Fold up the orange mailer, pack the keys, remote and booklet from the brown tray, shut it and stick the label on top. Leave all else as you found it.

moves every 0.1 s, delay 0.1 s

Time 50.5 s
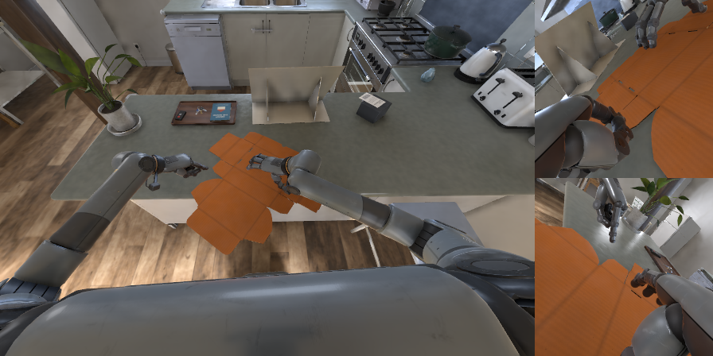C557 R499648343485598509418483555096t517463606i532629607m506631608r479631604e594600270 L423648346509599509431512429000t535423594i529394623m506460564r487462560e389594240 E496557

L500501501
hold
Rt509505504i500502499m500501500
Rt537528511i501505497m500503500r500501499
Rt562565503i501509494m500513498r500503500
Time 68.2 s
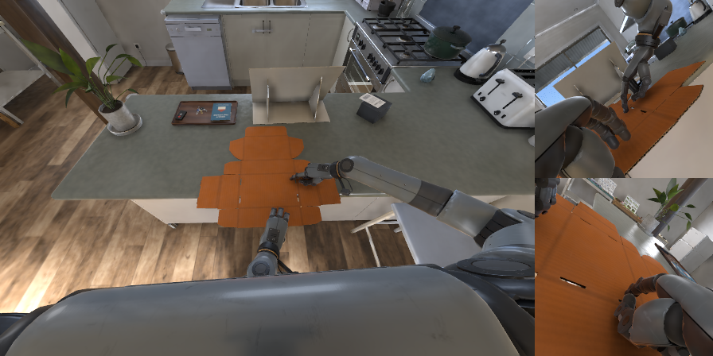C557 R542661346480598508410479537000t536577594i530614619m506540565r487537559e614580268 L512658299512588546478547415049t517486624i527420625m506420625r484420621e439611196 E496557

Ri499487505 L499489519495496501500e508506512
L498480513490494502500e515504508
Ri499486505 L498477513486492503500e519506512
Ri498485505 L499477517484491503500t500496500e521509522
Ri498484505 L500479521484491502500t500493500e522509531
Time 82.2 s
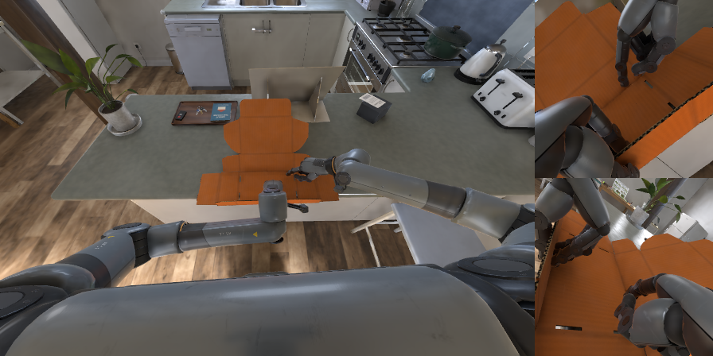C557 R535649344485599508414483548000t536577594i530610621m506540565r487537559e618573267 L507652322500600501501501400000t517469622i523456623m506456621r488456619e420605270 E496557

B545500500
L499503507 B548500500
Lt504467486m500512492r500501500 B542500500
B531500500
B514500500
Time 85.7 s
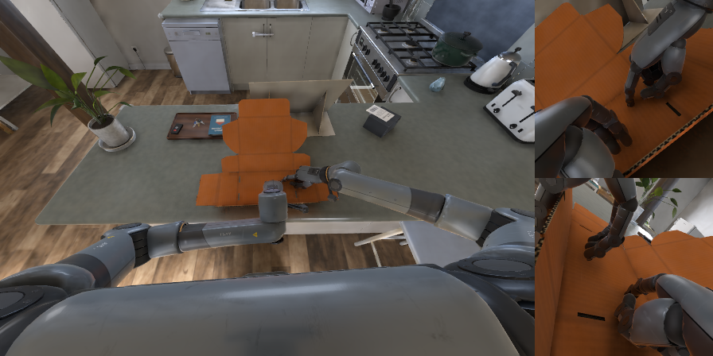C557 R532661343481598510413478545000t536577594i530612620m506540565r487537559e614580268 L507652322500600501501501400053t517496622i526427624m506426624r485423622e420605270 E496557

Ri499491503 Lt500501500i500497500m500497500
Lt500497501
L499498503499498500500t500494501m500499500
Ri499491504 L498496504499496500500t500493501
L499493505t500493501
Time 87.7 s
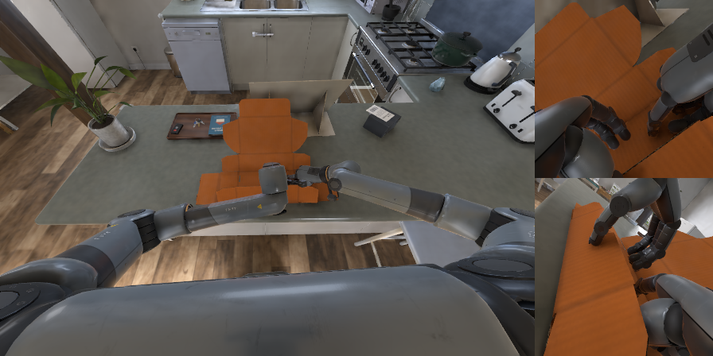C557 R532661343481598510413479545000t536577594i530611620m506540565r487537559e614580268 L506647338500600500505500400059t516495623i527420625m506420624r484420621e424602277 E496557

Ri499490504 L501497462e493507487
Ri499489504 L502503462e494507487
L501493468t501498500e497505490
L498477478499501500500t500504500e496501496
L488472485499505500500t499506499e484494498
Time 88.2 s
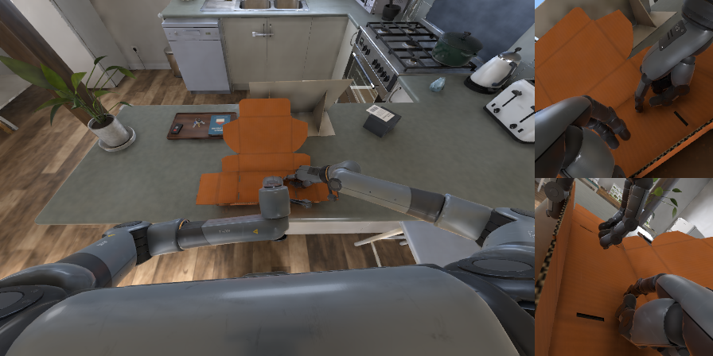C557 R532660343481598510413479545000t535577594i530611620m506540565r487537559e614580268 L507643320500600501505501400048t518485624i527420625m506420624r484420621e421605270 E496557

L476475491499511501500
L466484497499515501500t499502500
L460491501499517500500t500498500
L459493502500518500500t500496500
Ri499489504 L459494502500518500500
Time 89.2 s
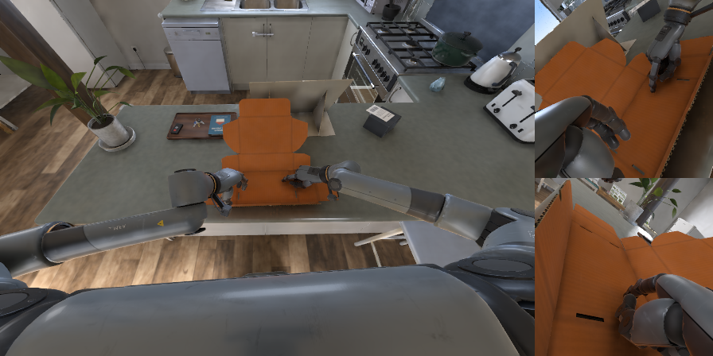C557 R532660343481598510413478545000t535577594i530610621m506540565r487537559e614579268 L471629316500600501451501413050t517487623i527420625m506420624r484420621e379572252 E496557

L459505506500517495500
L461507506501516495500
L463507507501514495500
Ri499489503 L466506507501513496500
L472505506501510497500
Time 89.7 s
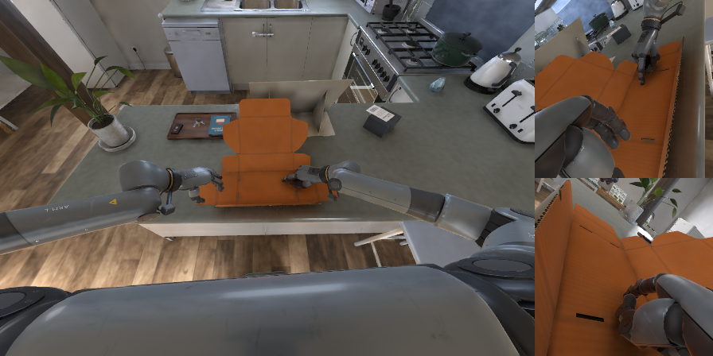C557 R532660343481598510413478545000t535577594i530610621m506540565r487537559e614580268 L449631318508600501426507433050t517487623i527420625m506420624r484420621e372545244 E496557

L475505505500509497500
L479505503500509497500
L488502502500506498500
L496501501
hold
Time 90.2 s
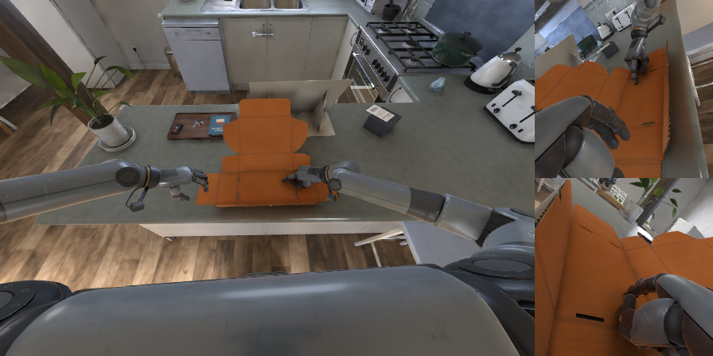C557 R532660343481598510413478545000t535577594i530610620m506540565r487537559e614580268 L437633320514599502417513446050t517487623i527420625m506420624r484420621e373539244 E496557

hold
hold
hold
L500501502
L500502503
hold
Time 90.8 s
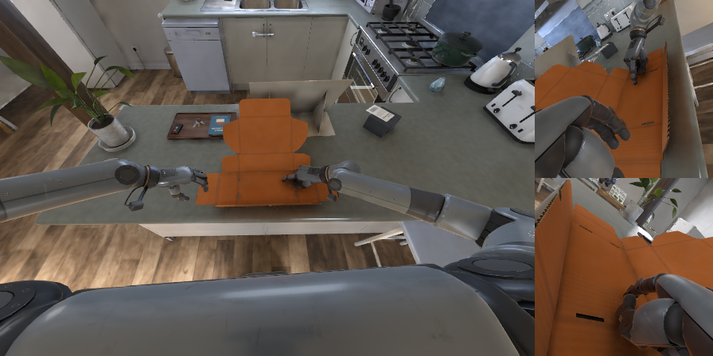C557 R532660343481598510413478545000t535577594i530610620m506540565r487537559e614580268 L437633320514599501417512446050t517487623i527420625m506420624r484420621e373539244 E496557

hold
Ri499489504
Lt510495501i501493500m500498501
Lt536477497i503473496m500483503r499492501
Lt552455482i505454486m500456497r498474499
Lt544437465i505452478m500439482r496457491
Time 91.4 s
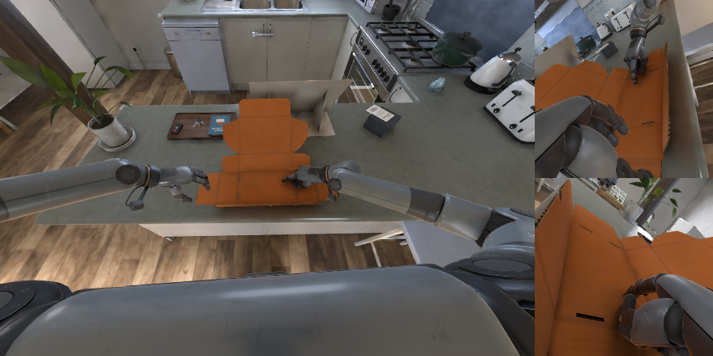C557 R532660343481598510413478545000t535577594i530610621m506540565r487537559e614580268 L437633320514599501417512446052t540476624i528403623m506410627r484415622e373539245 E496557

Lt509431455i504468481m500453481r495451481
Lt488450466i502485488m500475485
Lt486476483i501493493m500490491
Lt491494498i500498498m500498498r499493493
Lt496506508i499508507m500536518r501514509
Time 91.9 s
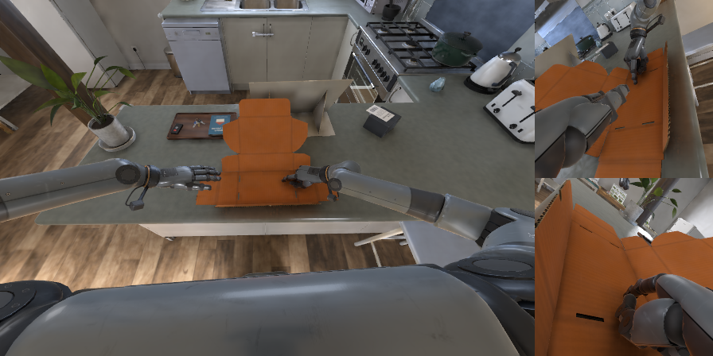C557 R532660343481598510413478545000t535577594i530610621m506540565r487537559e614580268 L437633320514599501417512446026t562399576i533361600m506352607r479361603e373539245 E496557

Lt491513514i498519515m500590507r506566515
Lt482518516i497522516m500602464r509599484
Lt478516512i498516511m500569444r506583450
Ri499489503 Lt484511505r502538442
Lt493506502i499508504
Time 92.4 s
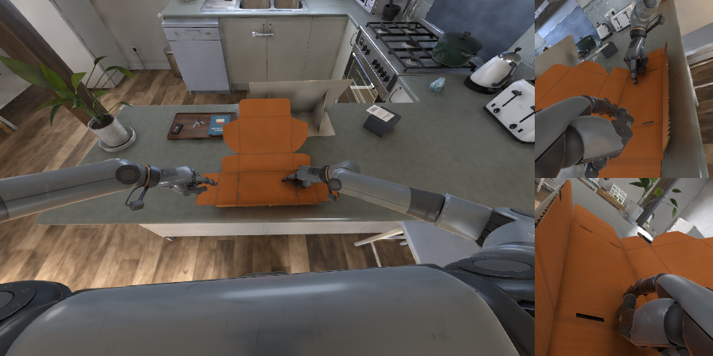C557 R532660343481598510413478545000t535577594i530610621m506540565r487537559e614580268 L437633320514599501417512446000t541418594i530383618m506460577r487462580e373539245 E496557

Lt497504501m500500493
L499501503t498502500m500499495
L492509516500501498500t498501500m500499496
L483518533501502496500
L478523543501502495500m500500499
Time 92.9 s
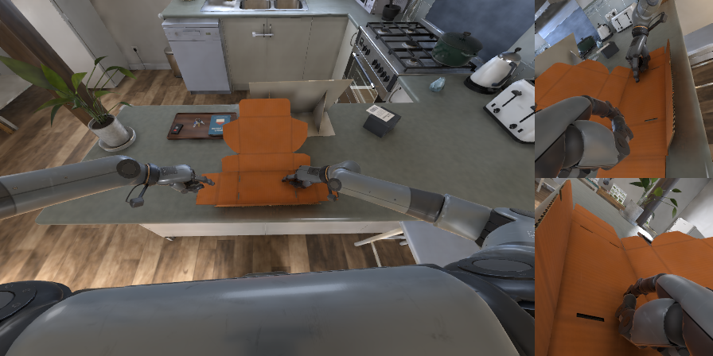C557 R532661343481598510413478545000t535577594i530610620m506540565r487537559e613580269 L434635325516599501417514447000t535423594i530390621m506460565r487463559e372541246 E496557

L477524545501502495500
L480523546502502495500
L485522547502501496500e517534530
L492521549
L500519551501500500500
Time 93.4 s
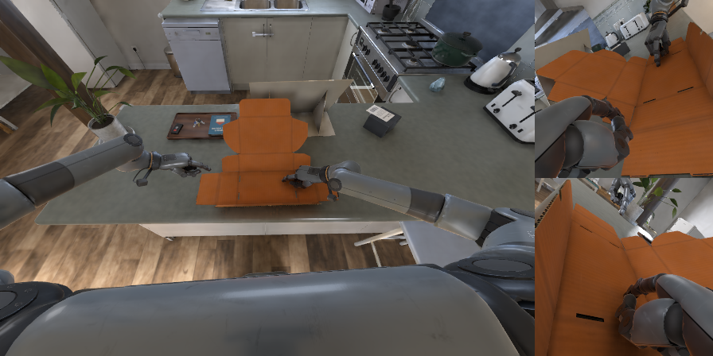C557 R532660343481598510413479545000t535577594i530610620m506540565r487537559e614580268 L425648349525597503417523450000t535423595i530390621m506460565r487463559e379562260 E496557

L509519547
L515519541
L520516525
Ri499489504 L523512507e509504508
L519501490e490494493
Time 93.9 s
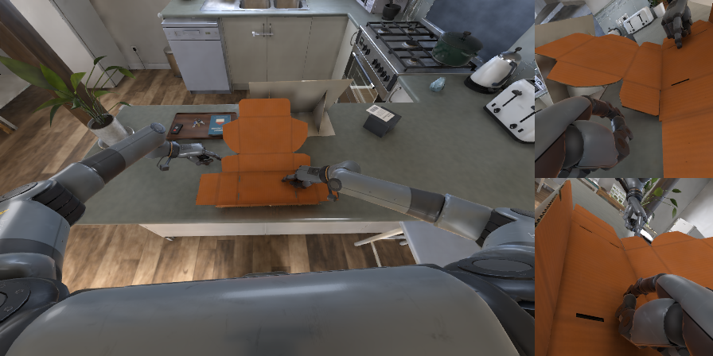C557 R531660343481598510413478545000t535577594i530610620m506540565r487537559e614579268 L433657367526597503416524450000t535423595i530390621m506460565r487463559e395575279 E496557

Ri499489504 L513488478e476485481
L512483472e474481478
L516483472e479482482
L523486477e486483488
L529489482i500499499e492486495
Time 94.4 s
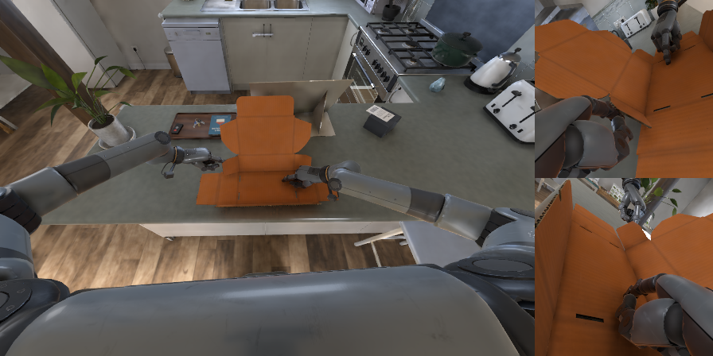C557 R532660343481598510413478545000t535577594i529610621m506540565r487537559e614580268 L442650355525597504417523450000t535423595i529390621m506460565r487463559e386568271 E496557

L533493491e499491504
L535498498e505496511
L535505506e512503517
L532512512e517509520
L525516515e519514519
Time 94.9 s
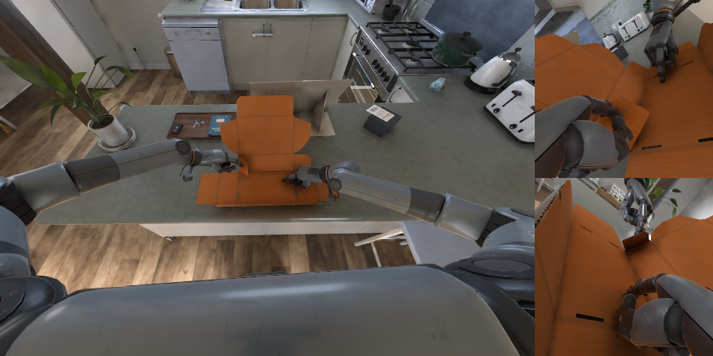C557 R532660343481598510413478545000t535577594i529610621m506540565r487537559e614580268 L460649353525597504417523450000t535423595i529391621m506460565r487463559e386564274 E496557

Ri499490503 L517516516e517514514
L509511511500500500500e512510509
L502504505i500499500
hold
hold
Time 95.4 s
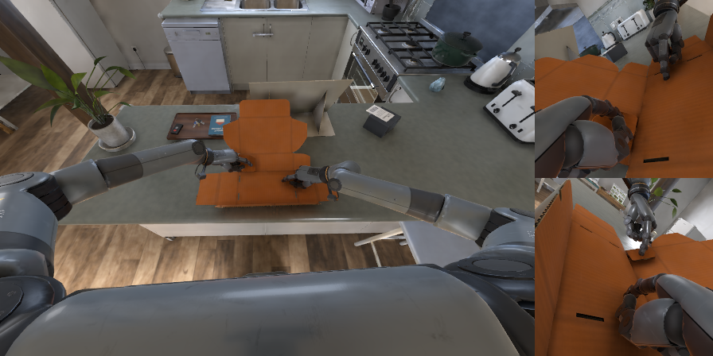C557 R532661343481598510413478545000t535577594i530610620m506540565r487537559e614580268 L466654358525597504416524450000t535423595i530389620m506460565r487463559e393570280 E496557

hold
hold
hold
hold
L499502503i500501500
hold
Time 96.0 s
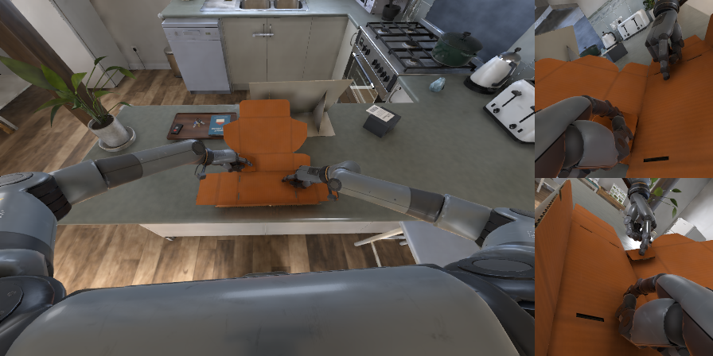C557 R532661343481598510413478545000t535577594i530610621m506540565r487537559e614580268 L466654358525597504416524450000t535423595i530389620m506460565r487463559e393570280 E496557

hold
hold
L486490491i500501501
L470481482
Ri499489504 L459484484
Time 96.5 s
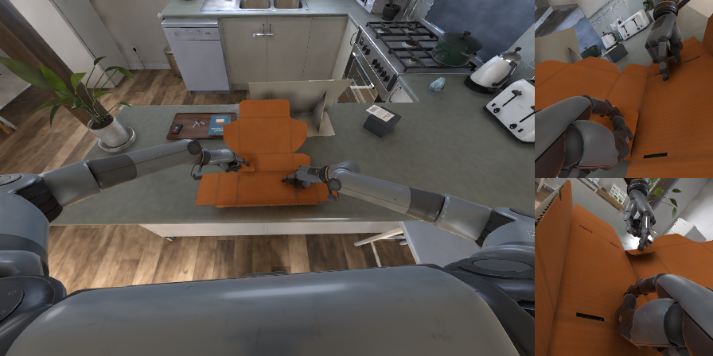C557 R531661343481598510413478545000t535577594i530611620m506540565r487537559e613580268 L462651355525597504417523450000t535423594i530390621m506460565r487463559e391568278 E496557

L455491489e482492477
L456492486e483489477
L459491478499500500500
Ri499489503 L465497467498500501500
L470505459498501502500
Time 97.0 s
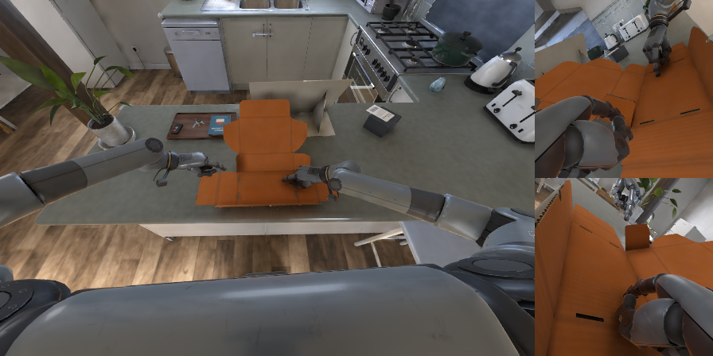C557 R532660343481598510413478545000t535577594i530610621m506540565r487537559e614579268 L439645344524597504417523450000t535423594i529390621m506460565r487463559e379560263 E496557

L472509456498501502500
L476509456498500502500
L484507453498500502500e492478473
L494505451498501502500e494475477
Ri499490503 L505505451498500502500
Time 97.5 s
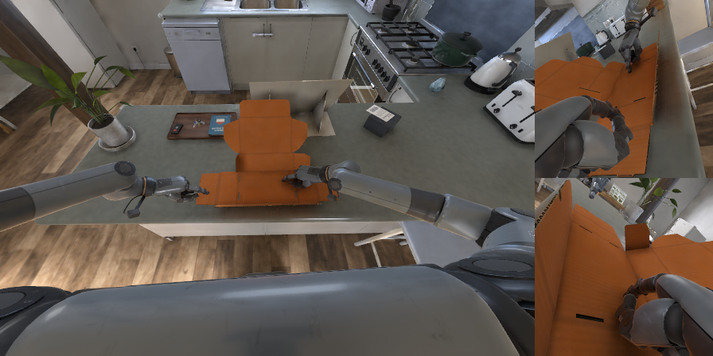C557 R532660343481598510413478545000t535577594i529610621m506540565r487537559e614579268 L427648318520598501415518450000t535423594i529391621m506460565r487463559e373550246 E496557

L514506457498500502500
L521510475
L525513495
L522505516
L515494530499500500500
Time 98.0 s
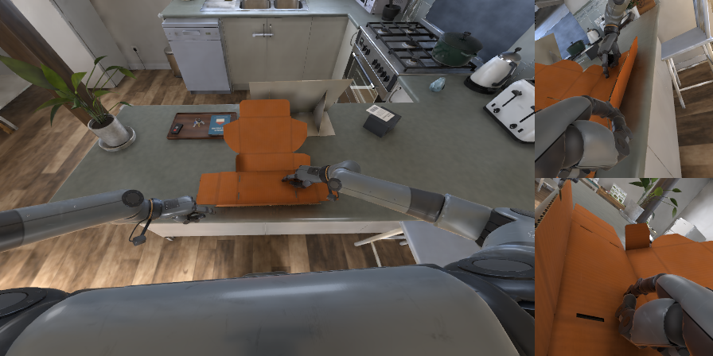C557 R532660343481598510413479545000t535577594i530610620m506540565r487537559e614580268 L437653304518598500415515450000t535423595i529391621m506460565r487463559e372546242 E496557

L512490535
L514491535i500499499e505508522
Ri499489504 L521493531e506507524
L527495525i500498499
L532497516
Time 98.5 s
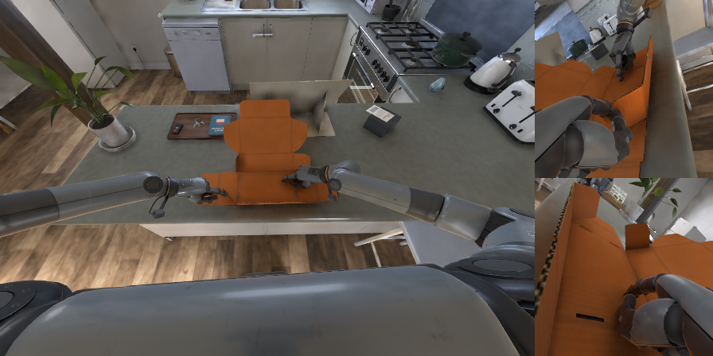C557 R532661343481598510413479545000t535577594i530610620m506540565r487537559e614580268 L446649321518598499415515450000t535423595i529392621m506460565r487463559e374551253 E496557

L535500507i500497499
L535504497
L532508489
L525511484i500498499
L517511484
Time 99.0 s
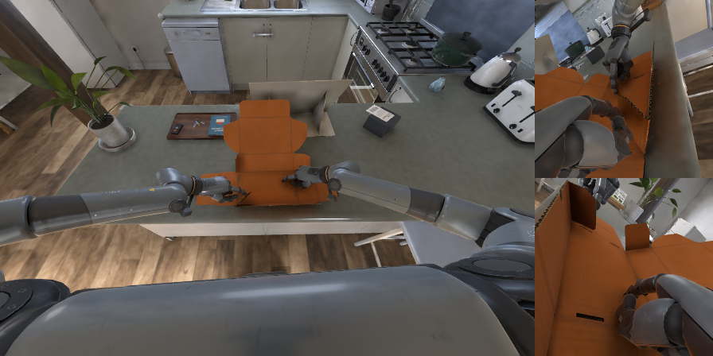C557 R532661343481598510413478545000t535577594i530610621m506540565r487537559e614580268 L464650320518598499415515450000t535423595i530389620m506460565r487463559e377559260 E496557

L509507490
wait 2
Li500500501
Li500501501
hold
L498500503
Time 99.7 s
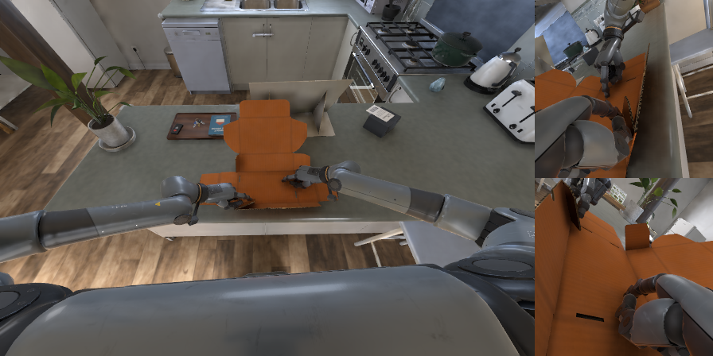C557 R532661343481598510413478545000t535577594i530610621m506540565r487537559e614580268 L467653316518598499415515450000t535423595i530388620m506460565r487463559e378565257 E496557

L487494513
L473488522
L463490520i500501500e496464507
L459495512e495479494
L457494511500501501500e495490488
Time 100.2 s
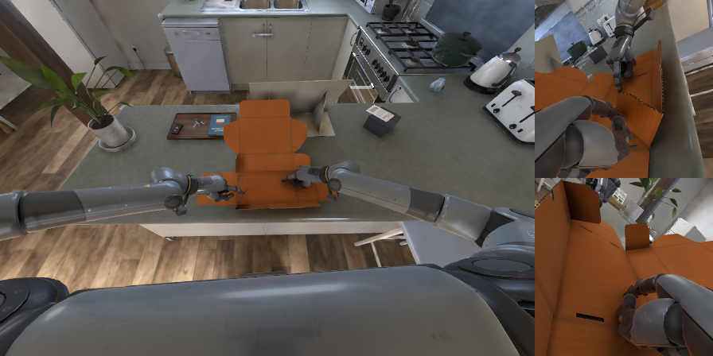C557 R532661343481598510413478545000t535577594i530610621m506540565r487537559e614580268 L457649323518598500415515450000t535423594i530390621m506460565r487463559e377554260 E496557

L457491515500503501500
Ri499488503 L458493522501509500500
L460497526503515500500
L464500527504517500500
L468502526504517501500
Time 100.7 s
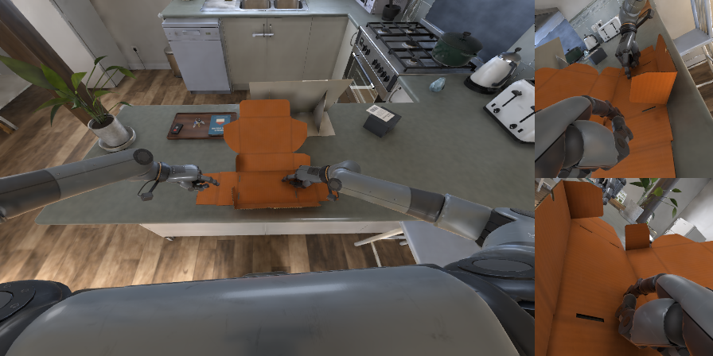C557 R532660343481598510413478545000t535577594i530610620m506540565r487537559e614580268 L434645332517598501409516461000t535423594i530390621m506460565r487463559e375554256 E496557

L491508523503516502500
L516514519502515504500
L519512512501509504500
L508505506501503502500
Ri499488504 L501501501
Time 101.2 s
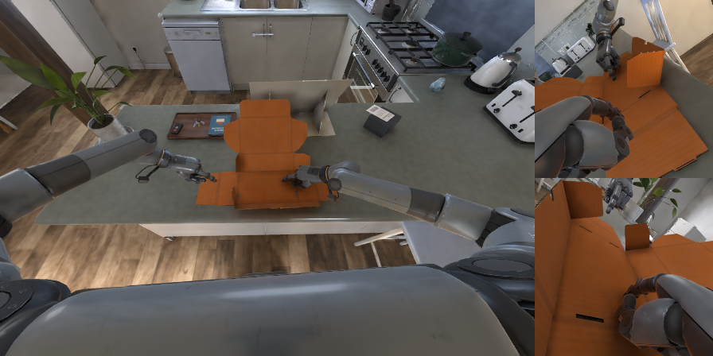C557 R531660343481598510413478545000t535577594i530610620m506540565r487537559e614579268 L431649342514599501402514488000t535423594i530390621m506460565r487463559e381563266 E496557

hold
hold
Lt500505506
Lt497527523i500502501m500499503r500499501
Lt491556531i500503503m500498507r500499504
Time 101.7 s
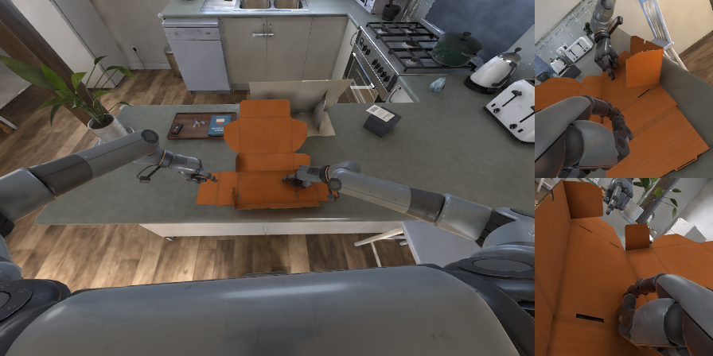C557 R532660343481598510413478545000t535577594i529610620m506540565r487537559e614580268 L432649342514599502402514488000t535423595i530390621m506460565r487463559e382563267 E496557

Lt484578522i499504503m500499507
Lt485563507m500499506r500499505
Lt490541496m500498505r500498504
Lt495517495m500498503
Lt498507498
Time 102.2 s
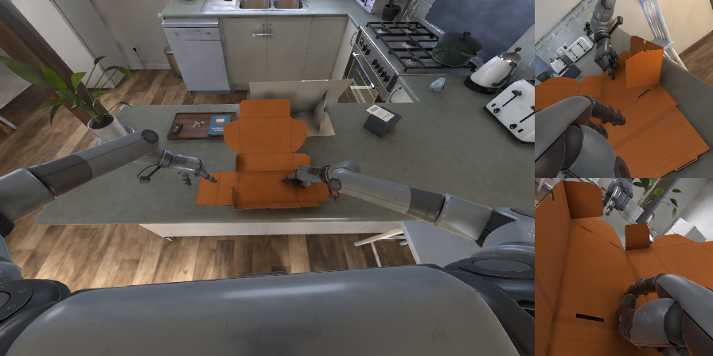C557 R532660343481598510413478545000t535577594i530610620m506540565r487537559e614580268 L432649342514599502402514488063t519506624i529394624m506458573r487461565e382563267 E496557

Lt499497501i500502501
L500507501t499490501i499508501
Ri499489504 L499514501t500485500i499511501e503504503
L499512501t500487497i499511501
Lt500489491i499512494
